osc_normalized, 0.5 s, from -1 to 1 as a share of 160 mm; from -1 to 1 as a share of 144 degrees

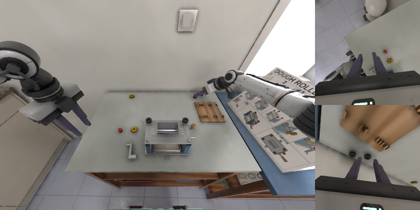R 718 -288 50, 49 28 -82, -51 86 -1, 43. L 368 288 176, 1 0 -100, 95 -31 1, 36. Base. Head 0 46. Camera 150 0 526, 70 0 -72, 0 -100 0

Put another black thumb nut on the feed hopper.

[0.105, 0.058, -0.175, 0.001, -0.001, -0.003, 0.33, 0.000, 0.000, 0.000, 0.000, 0.000, 0.000, 0.44, 0.000, 0.000, 0.000, 0.000, 0.000]
